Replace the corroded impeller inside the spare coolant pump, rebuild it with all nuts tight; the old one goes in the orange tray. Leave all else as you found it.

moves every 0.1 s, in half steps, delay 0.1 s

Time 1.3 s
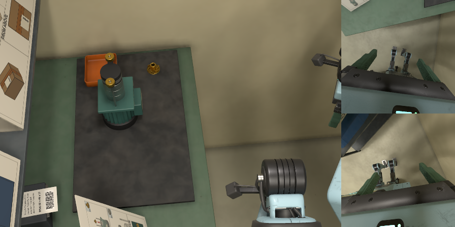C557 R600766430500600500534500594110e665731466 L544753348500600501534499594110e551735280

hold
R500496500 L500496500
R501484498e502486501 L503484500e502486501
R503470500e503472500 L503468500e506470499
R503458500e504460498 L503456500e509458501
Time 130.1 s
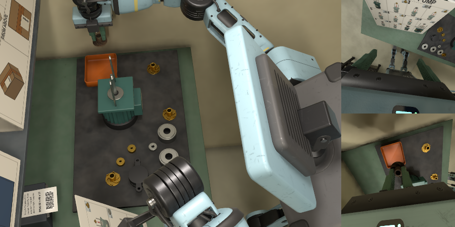C557 R433787511500599511600499506019e509737499 L495721330500600501478499598110e542703280

R494624523e495552507
R498606513
R499578504
R500542500
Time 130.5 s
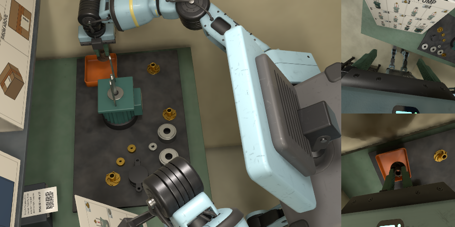C557 R432809515500599511600499507019e508745499 L495721330500600501478499598110e542703280

R501514498
R501502498
hold
hold
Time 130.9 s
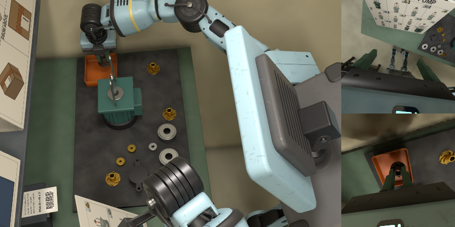C557 R432815515500599511600500507019e507747499 L495721330500600501478499598110e542703280

hold
R493508493
R488520486
R491534489
R496542495
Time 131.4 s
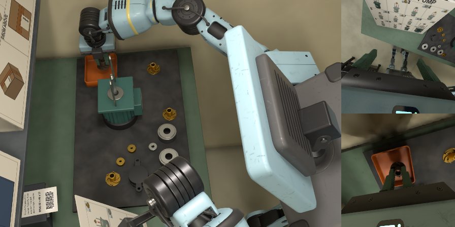C557 R430819513500599511600499507019e505748497 L495721330500600501478499598110e542703280

R500538500
R500526500
R500512500
hold
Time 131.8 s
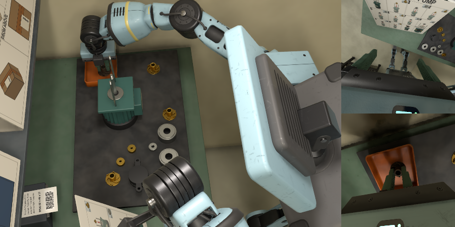C557 R430825513500599511600500507019e504751497 L495721330500600501478499598110e542703280

hold
hold
R500502500500500500516
hold
hold
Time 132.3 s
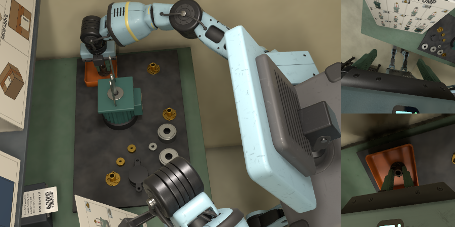C557 R430825513500599511600500507035e504751497 L495721330500600501478499598110e542703280

hold
R500488500
R500468500500504500500
R504438501500516500500
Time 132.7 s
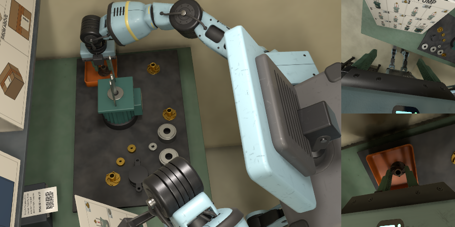C557 R430822513500599511600500505035e504749497 L495721330500600501478499598110e542703280

R514408500500532500500
R532392500500542500500e541460529
R557392503500546500500
R583408507500550500500
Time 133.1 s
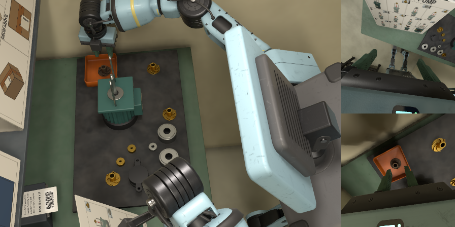C557 R435803513502599511598500481035e509743500 L495721330500600501478499598110e542703280

R606438509500550500500
R619478508501552498500
R617522507500550497500
R601564506498550499500
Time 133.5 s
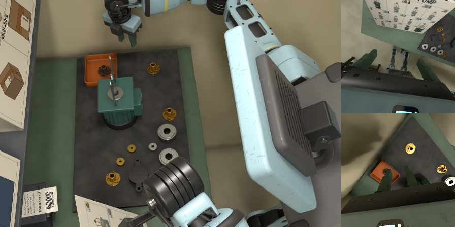C557 R461794515505599509582501443035e534748517 L496721330500600501478499598110e542703280

R577598506498550499500
R548602502500544497500
R523586499500534497500
R508556499500522500500
